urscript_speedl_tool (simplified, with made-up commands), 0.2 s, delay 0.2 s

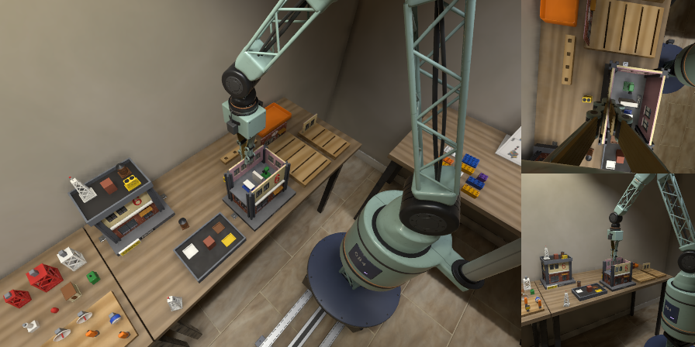R -48 741 625, 0 100 0, 70 0 -71, 5. Base. Camera 930, 1 80 60, 100 -1 0

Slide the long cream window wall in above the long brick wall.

speedl(in_tool([0.003, 0.002, 0.014, 0.00, 0.00, 0.00]), a=5)
rq_move(255)
set_base([0.000, 0.000, 0.00])
